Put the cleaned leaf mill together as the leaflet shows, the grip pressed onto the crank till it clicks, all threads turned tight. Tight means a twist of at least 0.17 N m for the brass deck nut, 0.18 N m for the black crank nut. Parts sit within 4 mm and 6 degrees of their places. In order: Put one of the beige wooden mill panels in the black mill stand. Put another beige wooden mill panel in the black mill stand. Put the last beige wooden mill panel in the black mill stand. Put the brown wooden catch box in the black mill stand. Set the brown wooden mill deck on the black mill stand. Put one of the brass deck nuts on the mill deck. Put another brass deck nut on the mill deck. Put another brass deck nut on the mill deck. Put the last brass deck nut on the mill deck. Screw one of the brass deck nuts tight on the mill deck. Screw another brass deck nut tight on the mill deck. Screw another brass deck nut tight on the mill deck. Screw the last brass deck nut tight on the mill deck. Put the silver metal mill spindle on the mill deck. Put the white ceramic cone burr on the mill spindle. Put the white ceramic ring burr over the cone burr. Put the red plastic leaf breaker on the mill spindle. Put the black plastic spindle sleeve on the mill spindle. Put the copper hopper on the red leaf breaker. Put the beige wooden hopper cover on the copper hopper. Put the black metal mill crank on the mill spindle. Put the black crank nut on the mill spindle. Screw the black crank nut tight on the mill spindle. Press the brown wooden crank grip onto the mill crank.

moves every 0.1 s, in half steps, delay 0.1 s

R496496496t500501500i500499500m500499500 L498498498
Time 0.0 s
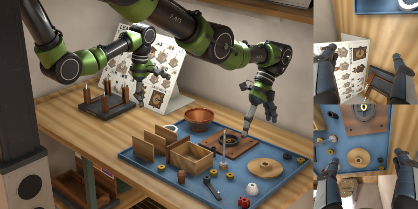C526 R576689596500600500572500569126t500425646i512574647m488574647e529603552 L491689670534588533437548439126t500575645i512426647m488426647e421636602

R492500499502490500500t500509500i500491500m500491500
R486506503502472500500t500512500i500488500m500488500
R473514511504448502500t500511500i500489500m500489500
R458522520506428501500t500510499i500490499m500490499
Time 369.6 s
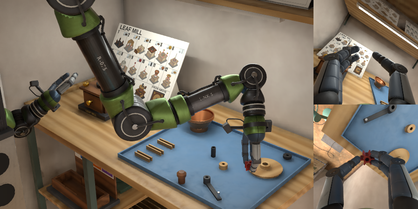C526 R561692539500600502496498600022t500480645i512518646m488519646e478649535 L420667642556464574560456433030t500524645i512477646m488477646e330638568

R498564500e498558500 L498564500e502560504
R498556500e500558500 L498558500e500558500
R498544500e502558500 L498546500e496554496
Re502542500
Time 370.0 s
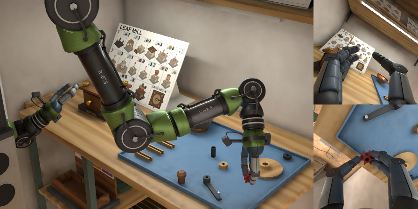C526 R561700539500600502496498600022t500480645i512518646m488519646e477658535 L420675643556463574560455433030t500524645i512477646m488477646e330648569

hold
hold
hold
R498500498
hold
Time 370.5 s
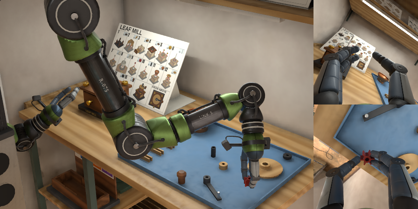C526 R561702539500600502496498600022t500480645i512518646m488519646e478661535 L420677643556464574560456433030t500524645i512477646m488477646e330650568

hold
R493498511500484500500
R487494527502466500500
R472490561502446500500
R457484593502436498500
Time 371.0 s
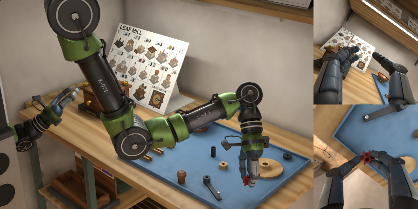C526 R559701543500600502482498598022t500480645i512518646m488519646e475662535 L420677643556464574560456433030t500524645i512477646m488477646e330650568

R441480622502432498500
R431478641502434498500
R424476650502438500500
R420476652502444500500
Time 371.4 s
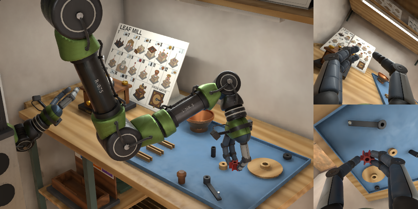C526 R550698563500600502449498586022t500480645i512518646m488519646e467664537 L420677643556463574560455433030t500524645i512477646m488477646e330650568

R416476653502450500500
R414476653502454502500 L498500498
R410476653502456502500
R408476651502458502500
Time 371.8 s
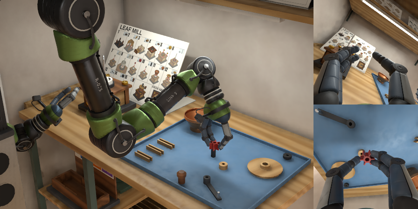C526 R537695587499600502428498570022t500480645i512518646m488519646e464664542 L420677643556463574560455433030t500524645i512477646m488477646e330650568

R406474650502462500500
R403474648502464500500
R399472646500464500500
R397470644500466502500
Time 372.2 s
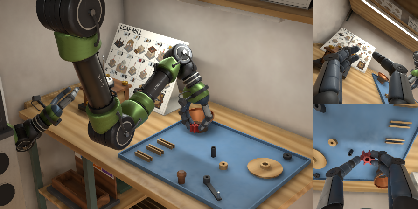C526 R522691610499600502416498553022t500480645i512518646m488519646e463662550 L420677643556464574560455433030t500524645i512477646m488477646e330650568

R395468643500466502500
R393464639502468502500
R390462637502468500500
R388460633502470500500t500506498i500493498m500495499
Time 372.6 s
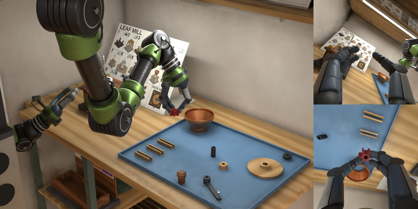C526 R506686632498600502407498538014t500484644i512516646m488514645e461659562 L420677643556464574560455433030t500524645i512477646m488477646e330650568

R388456631502470500500
R385452627500472500500
R385446625500472500500t500507498
R383442622500472500500
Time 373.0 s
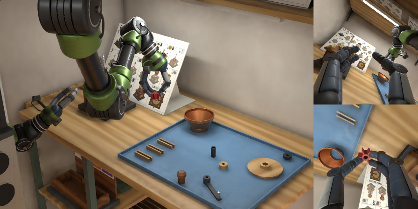C526 R489679653499600501403499523013t500484644i512515646m488513645e457652576 L420677643556464574560455433030t500524645i512477646m488477646e330650568

R383438620502472500500
R382434616502474500500
R382430614502474500500
R384426611502474500500
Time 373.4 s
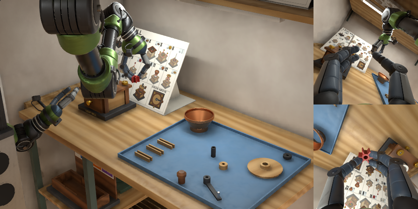C526 R471670672499600501400499508013t500484644i512515646m488514645e450641591 L420677643556464574560455433030t500524645i512477646m488477646e330650568

R384422609500474500500
R388418607500476500500
R395422598500478500500
R406432589502480500500
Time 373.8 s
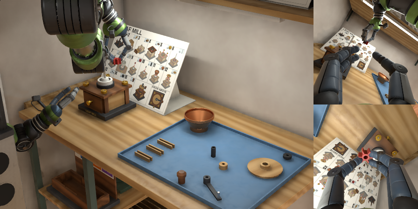C526 R453658689500600500400499495013t500484644i512515646m488514645e442625605 L420677643556464574560455433030t500524645i512477646m488477646e329650568

R430464565502484502500
R454494543
R476510518502494502500
hold
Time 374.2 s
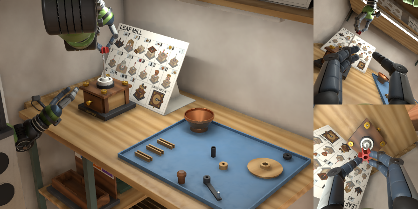C526 R444655698499600500401499488013t500484644i512515646m488514645e437613611 L420677643556464574560455433030t500524645i512477646m488477646e329650568

hold
R500500498
hold
Ri500492497m500494498
hold
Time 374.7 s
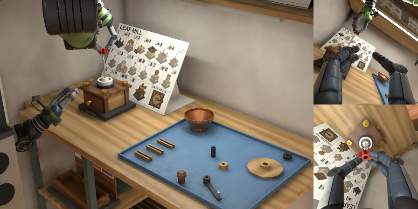C526 R443655699499600501401499487013t500484644i512515646m488513645e437613611 L420677643556464574560455433030t500524645i512477646m488477646e329650568

R500500500504500504500
R498500502509500509500
R498504502
R500506500
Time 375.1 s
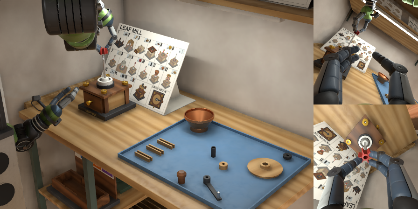C526 R443656699495600504401496487013t500484644i512515646m488513645e438615610 L420677643556464574560455433030t500524645i512477646m488477646e329650568

hold
hold
hold
hold
hold
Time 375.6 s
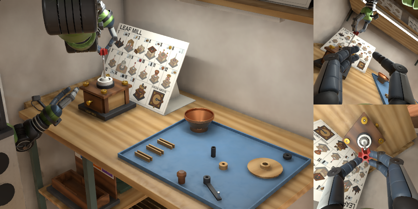C526 R443656699495600504401495487013t500484644i512515646m488513645e438615610 L420677643556464574560455433030t500524645i512477646m488477646e329650568

hold
R501498494
R501498492
hold
R501498494
hold
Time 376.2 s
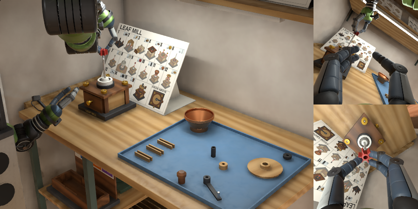C526 R443656699495600504401495487013t500484644i512515646m488513645e438616610 L420677643556464574560455433030t500524645i512477646m488477646e329650568

hold
R500498498502500500500
R498500500
R498502500502500502500
R498506500502500502500
R500508498
